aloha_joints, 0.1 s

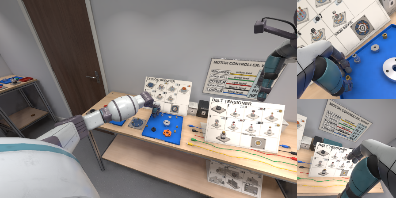R joints 98 22 -50 106 51 -115 60, 693 0 483, 0 0 -100, 100 0 0, 119, tips 21 -13 152, 30 130 154, 6 130 155. L joints 47 56 -31 87 40 -59 34, 772 526 30, 3 0 -100, -97 -25 -3, 19, tips 21 -38 153, 34 -78 155, 9 -78 155. Torso joints 520. Camera 153 59 666, 64 56 -53, 66 -75 0
[0.827, 0.969, -0.542, 1.516, 0.700, -1.022, 0.594, 0.16, 0.021, -0.038, 0.153, 0.034, -0.078, 0.155, 0.009, -0.078, 0.155, 1.715, 0.376, -0.868, 1.850, 0.887, -2.007, 1.045, 1.00, 0.021, -0.013, 0.152, 0.030, 0.130, 0.154, 0.006, 0.130, 0.155, 0.520]

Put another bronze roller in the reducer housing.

[0.822, 0.965, -0.543, 1.511, 0.696, -1.015, 0.594, 0.16, 0.021, -0.039, 0.153, 0.034, -0.079, 0.154, 0.009, -0.078, 0.155, 1.715, 0.376, -0.868, 1.850, 0.887, -2.007, 1.045, 1.00, 0.021, -0.013, 0.152, 0.030, 0.130, 0.154, 0.006, 0.130, 0.155, 0.520]
